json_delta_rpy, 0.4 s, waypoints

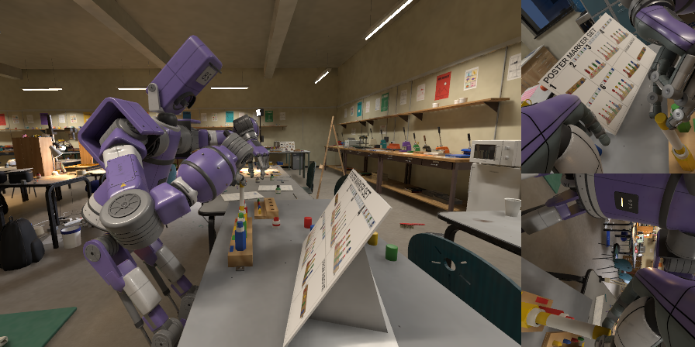R 364 -16 1028, 31 75 -58, -92 39 1, 2, tips 15 35 124, 15 61 126, 7 45 64, -11 43 57. L 408 63 1043, 0 0 -100, -74 67 0, 29, tips 15 -16 124, 15 -77 125, 7 -43 74, -10 -40 66. Base. Camera 568 -798 1181, -16 97 -15, 99 16 -1

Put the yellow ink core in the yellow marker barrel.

{"right": {"position": {"x": -1.4, "y": -0.7, "z": -30.0}, "rotation": {"roll": 0.0, "pitch": -0.8, "yaw": 0.0}, "grip": 0.00, "thumb": {"thumb_x": 0.8, "thumb_y": 8.0, "thumb_z": -2.2}, "index": {"index_x": 1.1, "index_y": -7.6, "index_z": -2.2}, "ring": {"ring_x": 0.0, "ring_y": 0.0, "ring_z": 0.1}}, "left": {"position": {"x": -0.1, "y": -0.1, "z": 0.2}, "grip": 0.31, "thumb": {"thumb_x": -0.2, "thumb_y": 0.6, "thumb_z": -0.3}, "middle": {"middle_x": 0.0, "middle_y": 0.0, "middle_z": 0.1}, "ring": {"ring_x": 0.0, "ring_y": -0.1, "ring_z": -0.6}}, "base": {"forward": -0.2, "left": 0.1, "turn_left": 0.0}}
